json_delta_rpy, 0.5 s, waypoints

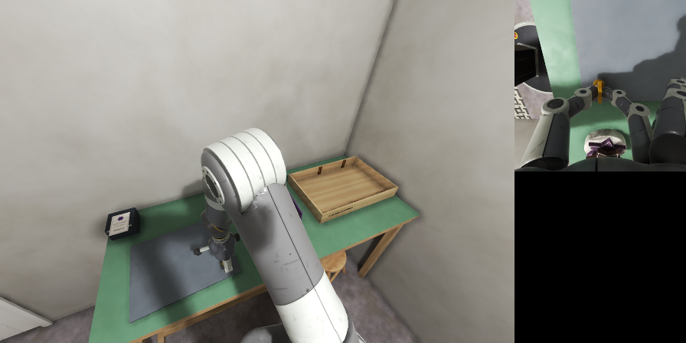R 445 211 55, 0 0 -100, 97 22 0, 1, tips 0 -14 175, 30 118 163, 0 10 178, -30 119 162. Base. Camera 25 145 854, 77 -11 -63, -15 -99 0

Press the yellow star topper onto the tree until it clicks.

{"arm": {"position": {"x": 9.8, "y": -26.9, "z": 84.8}, "rotation": {"roll": 0.1, "pitch": -0.1, "yaw": -0.5}, "grip": 0.00, "thumb": {"thumb_x": 0.0, "thumb_y": 7.9, "thumb_z": -2.9}, "index": {"index_x": 0.0, "index_y": -9.0, "index_z": 6.5}, "middle": {"middle_x": 0.0, "middle_y": -12.1, "middle_z": -5.5}, "ring": {"ring_x": 0.0, "ring_y": -12.2, "ring_z": 8.1}}, "base": {"forward": 0.2, "left": 0.0, "turn_left": 0.0}}
